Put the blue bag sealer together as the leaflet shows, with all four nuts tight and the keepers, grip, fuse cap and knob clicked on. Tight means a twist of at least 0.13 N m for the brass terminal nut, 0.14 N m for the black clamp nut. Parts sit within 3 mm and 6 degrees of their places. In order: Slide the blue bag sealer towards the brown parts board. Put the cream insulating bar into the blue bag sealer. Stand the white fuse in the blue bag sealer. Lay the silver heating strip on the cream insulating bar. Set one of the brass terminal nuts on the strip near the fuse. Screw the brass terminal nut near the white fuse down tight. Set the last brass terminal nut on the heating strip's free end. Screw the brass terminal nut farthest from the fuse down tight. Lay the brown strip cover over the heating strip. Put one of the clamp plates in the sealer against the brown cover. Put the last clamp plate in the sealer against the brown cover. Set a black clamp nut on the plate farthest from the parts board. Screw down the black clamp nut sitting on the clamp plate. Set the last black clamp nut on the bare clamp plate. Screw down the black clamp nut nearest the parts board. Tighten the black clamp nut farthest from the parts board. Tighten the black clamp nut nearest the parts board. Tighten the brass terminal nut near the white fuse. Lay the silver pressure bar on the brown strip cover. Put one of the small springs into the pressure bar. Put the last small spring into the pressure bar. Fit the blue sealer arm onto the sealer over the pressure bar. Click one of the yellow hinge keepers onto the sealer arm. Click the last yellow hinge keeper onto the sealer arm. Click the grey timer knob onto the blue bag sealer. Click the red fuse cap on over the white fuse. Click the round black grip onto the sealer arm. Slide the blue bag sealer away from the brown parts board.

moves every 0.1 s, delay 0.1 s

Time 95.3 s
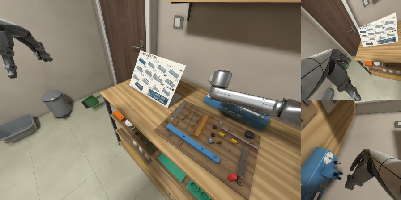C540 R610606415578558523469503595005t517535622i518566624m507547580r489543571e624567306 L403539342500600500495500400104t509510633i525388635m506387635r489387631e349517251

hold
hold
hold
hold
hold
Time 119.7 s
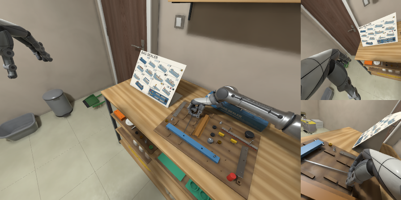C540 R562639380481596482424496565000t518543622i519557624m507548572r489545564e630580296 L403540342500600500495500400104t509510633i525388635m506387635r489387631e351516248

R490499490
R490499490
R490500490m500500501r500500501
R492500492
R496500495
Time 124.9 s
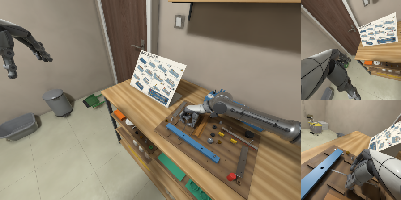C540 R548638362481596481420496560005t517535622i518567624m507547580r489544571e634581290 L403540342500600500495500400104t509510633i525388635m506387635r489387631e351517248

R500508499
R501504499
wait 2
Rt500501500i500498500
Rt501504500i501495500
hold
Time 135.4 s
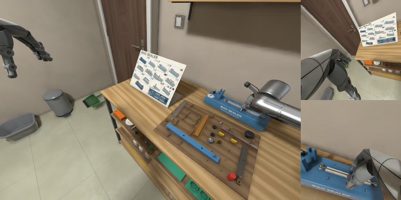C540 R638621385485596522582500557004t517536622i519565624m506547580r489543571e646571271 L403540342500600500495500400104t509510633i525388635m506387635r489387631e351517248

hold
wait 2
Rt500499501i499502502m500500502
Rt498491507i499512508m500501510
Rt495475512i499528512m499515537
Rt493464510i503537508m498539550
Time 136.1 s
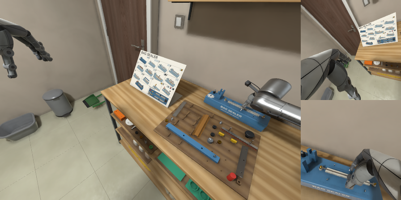C540 R638620385485596521582500557008t517534625i518570628m506547584r489543571e646570271 L403540342500600500495500400104t509510633i525388635m506387635r489387631e351517248

Rt494465502i506528502m500560538
Rt497479498i507517498m502549515
Rt499490498m502527502
hold
Rm500502500
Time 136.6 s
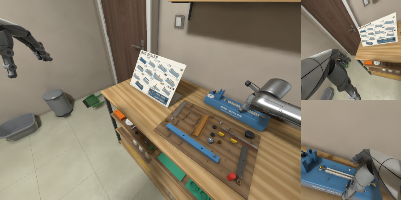C540 R638620385485596521582500557103t509491633i525611635m507611635r489543571e646570271 L403540342500600500495500400104t509510633i525388635m506387635r489387631e351517248

R496497499500498500500t501506501i500496501m500495500
R490493498501494500500t501509501i500492501m500491500
R480492497502488500500t502511500i500490500m500489500
R468493495502481499500t502510500i501490500m500490500
R457495494503474499500t501509500i501491500m500490500
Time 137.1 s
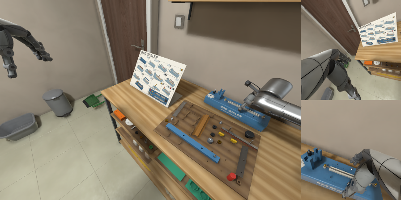C540 R632618384483596521575499566084t511502634i525601636m507602635r489543571e647569269 L403540342500600500495500400104t509510633i525388635m506387635r489387631e351517248

R450497493503470499500t501509500i500491500m500490500e503495493
R446500492504468500500t502510500i500490500m500489500e502495496
R445501492504467499500t502510500i500490500m500489500
R445502492504466499500t502510500i500490500m500489500
R444502493503466498500t501509500i500490500m500490500
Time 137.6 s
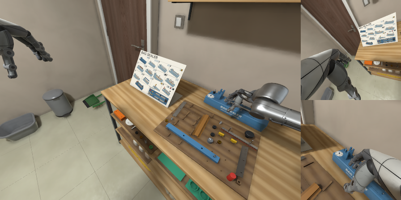C540 R608618381476596516535493593055t513515634i526587636m507586635r489543571e648568267 L403540342500600500495500400104t509510633i525388635m506387635r489387631e351517248

R444502493503467498500t501509500
R444502493504467498500t501507500i500493500m500495500
R444503493504467497500t500503500i500494500m500495500
R444503493504467496500t500499500i500497500m500499500
R443503493503467496500t500505499i499496499m500497499r500500499
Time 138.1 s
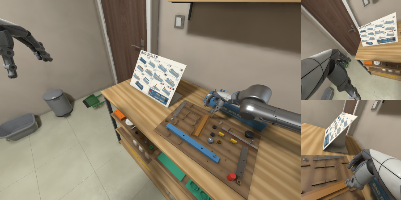C540 R577620377476597506471486595030t515527634i526573636m507574635r489543571e644568277 L403540342500600500495500400104t509510633i525388635m506387635r489387631e351517248

R443504492503467496500t500501500i500500499m500499500r501500500
R443504493504467495500t500501500i500499500m500499500r501500500
R443504493504467494500i500501500r500500501e476499540
R443505492503467494500
R443505492503468493500
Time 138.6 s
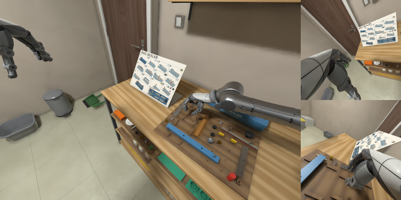C540 R551623373482598501426486566027t515528634i525572635m507573635r490543571e636568291 L403540342500600500495500400104t509510633i525388635m506387635r489387631e351517248

R446506492503469493500
R451506493503472494500
R461506494503478495500
R474505495502485496500
R486504496501492498500
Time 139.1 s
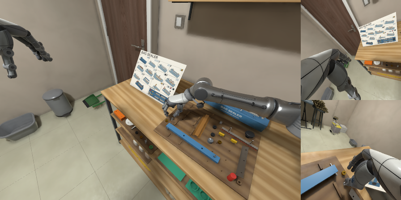C540 R524627369495600500402495517028t515528634i525572635m507573635r489543572e617570311 L404540342500600500495500400104t509510633i525388635m506387635r489387631e351517248

hold
R500500499
hold
hold
hold
hold
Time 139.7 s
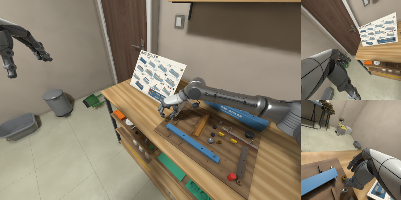C540 R521628369496600500401496512028t515528634i525572635m507573635r489543572e616571312 L403540342500600500495500400104t509510633i525388635m506387635r489387631e351517248

hold
R502499499
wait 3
R500503499
R500507499
R500511499500499500500
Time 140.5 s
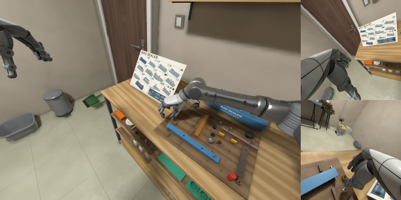C540 R521629369496600500401496512028t515528634i525572635m507573635r489543572e616572312 L403540342500600500495500400104t509510633i525388635m506387635r489387631e351517248

R500512500
R500513499
R501512499
R501510499
R501508499e498502501
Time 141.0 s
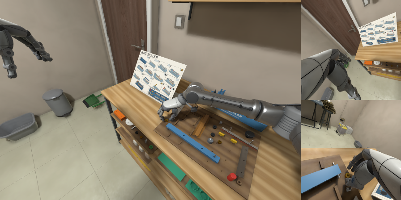C540 R521635369496600500401496512028t515528634i525572635m507573635r489543572e615575312 L403540342500600500495500400104t509510633i525388635m506387635r489387631e351517248

R501505499
hold
hold
Rt500503500i500498500m500497500
Rt501504500i500496500m500495500
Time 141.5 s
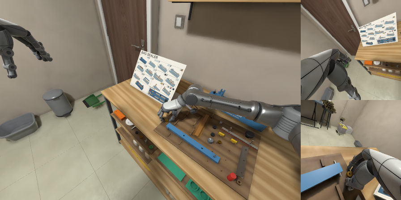C540 R521637369496600500401496512027t515529634i525572635m507572635r489543572e615575312 L403540342500600500495500400104t509510633i525388635m506387635r489387631e351517248

Ri500496500m500495500
Rt501504500i500496500m500495500
Rt501504500i500496500m500495500
Ri500496500m500495500
Rt501504500i500496500m500495500
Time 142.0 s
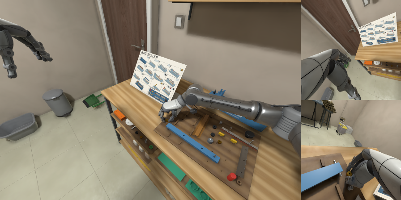C540 R521637369496600500401496512015t516534634i525566635m507564635r489543572e615575312 L403540342500600500495500400104t509510633i525388635m506387635r489387631e351517248

Rt501504500i500496500m500495500
Rt500499500i500495500m500500499
Rt500502500i500499500m500498499
Rt501509498i499498499m500495498r500500499
Rt502516495i499495497m500492497r500500497
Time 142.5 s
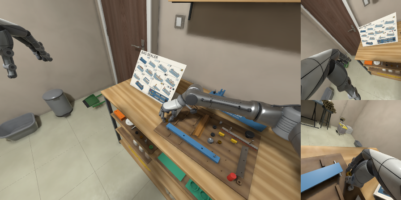C540 R521637369496600500401496512012t516534635i526562636m507561635r489543572e615575312 L403540342500600500495500400104t509510633i525388635m506387635r489387631e351517248

Rt502519494i499493497m499492496
Rt502517494i499492497r500500497
R500497499t501516495i498491497r500500497
R500493499t501515495m500495498r500500497
R501488499t501515495i497490496r500500497
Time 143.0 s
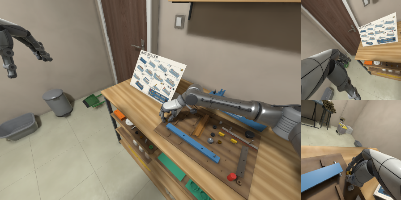C540 R521637369496600500401496512007t516537634i526563635m506559634r489543567e615575312 L403540342500600500495500400104t509510633i525388635m506387635r489387631e351517248

R501484499t501515495r500501497
R501483499t501515495r500501497
R500486499t501515495r500501497
R500491499t501515495
R501495499t501515495r500501498
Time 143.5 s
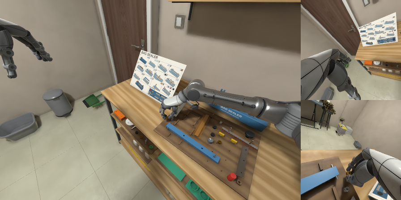C540 R521630369496600500401496512007t516537634i525563635m506559634r489545562e615572313 L403540342500600500495500400104t509510633i525388635m506387635r489387631e351517248

Rt500515495
Rt500515495r500502499
Rt500515495
R504497500500502500500t500515495
R510492502500506500500t500515495m500496498
R521486506500512500500t500515495
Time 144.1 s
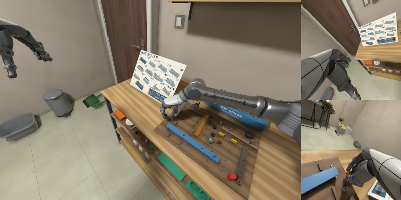C540 R522629369496600500401496514007t516537634i525563635m506559634r489547560e616571312 L403540342500600500495500400104t509510633i525388635m506387635r489387631e351517248

R533481509500519500500t500515495i498489496
R543477512500525500500t500515495
R550475515500528500500t500515495
R554475517500531500500t500515495
R555476517500532500500t499515495m500496499
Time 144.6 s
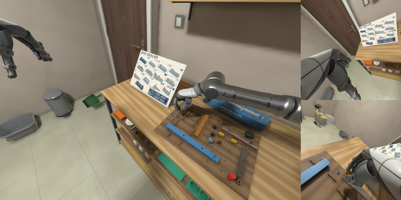C540 R542618376496600501414496551007t516537634i525563635m506559634r489547560e627565303 L403540342500600500495500400104t509510633i525388635m506387635r489387631e351516248

R556477517500532500500t499515495e519485478
R556477518500533500500t499515495e515486481
R556479518500533499500t499515495e511489485
R557480518500533499500t499515495e508491489
R558484518500534499500t499515495
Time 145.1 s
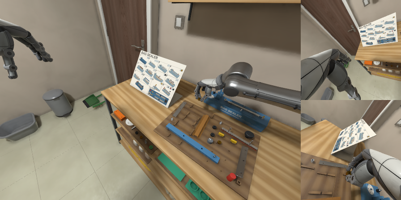C540 R571607386497600502458497591007t516537634i525563635m506559635r489547560e637558292 L403540342500600500495500400104t509510633i525388635m506387635r489387631e351516248

R558486518500534499500t499515495
R559489519500535499500t499515495
R560493519500535499500t499515495
R559502519500534499500t499515495
R556512518499533498500t499515495e491509512
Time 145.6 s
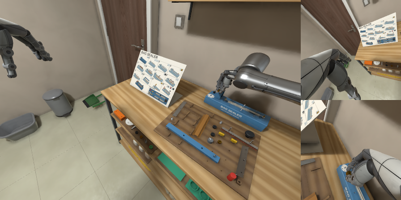C540 R605601398499600503524497597007t516537634i525563635m506559635r489547560e638556290 L403539342500600500495500400104t509510633i525388635m506387635r489387631e351517248

R548524515499529498500t498515495e489512516
R535534511500521498500t498515495
R521536506500512499500t498515495
R509529502500506499500t498515495
R502517500t498515495
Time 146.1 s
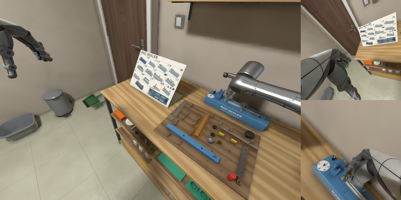C540 R621615403500600502554498584007t516537634i525563635m506559635r489547560e635562294 L403540342500600500495500400104t509510633i525388635m506387635r489387631e351517247

R499508499t498512496i498490496m501497498
Rt497509497i499491497m501498499
Rt497510497
R500500499t497510497
Rt497511497i498492498
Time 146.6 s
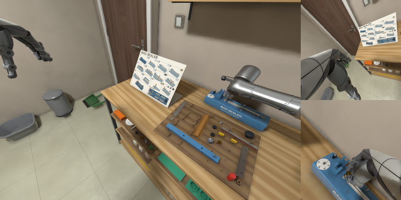C540 R621618403501600502555498584008t516536634i526562635m507559635r489547560e634565295 L403540342500600500495500400104t509510633i525388635m506387635r489387631e351516248

Rt497511496
R500502498501500500500t497511496
R500506498501499500500t497511497i498492497
R500508499t497510497
R500508499t497511497
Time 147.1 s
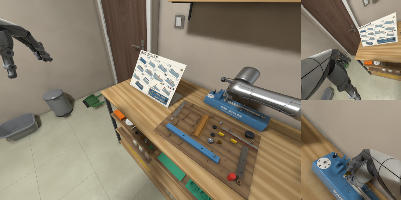C540 R621620403501600503554497584008t516536634i526562635m507559635r489547560e634565294 L403540342500600500495500400104t509510633i525388635m506387635r489387631e351517248

R500505499t498511497m500498499
Rt498513496
Rt498515495m500498499
R501502499t498516495i498492497m499497499
R501502499500502500500t498517495i497491497
R501502499500513500500t498517495
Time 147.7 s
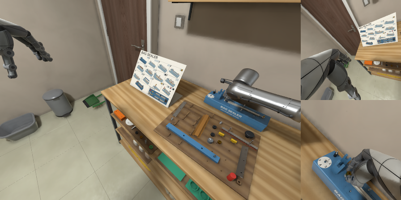C540 R621621403501600503554497584008t516536634i526562635m507559635r489547560e634567295 L403540342500600500495500400104t509510633i525388635m506387635r489387631e351517248

R501502499500527500500t498517495m500497499
R501502499500538500500t498516495i498490496e477507526
R501502499500544500500t498516494
R500502499499543499500t498517494
R500501499499537499500t498517494i499492497
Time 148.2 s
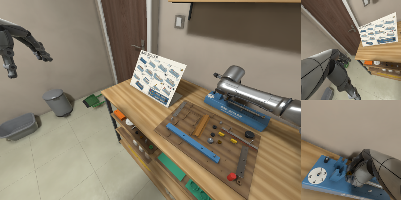C540 R621621403502600502594497535008t516536634i525561635m506559635r489547560e623570307 L404540342500600500495500400104t509510633i525388635m506387635r489387631e351517248

R500501498499523499500t498517494
Rt498517494i498492497
Rt498517495
Rt498516495
Rt498512496i499493497m500497499
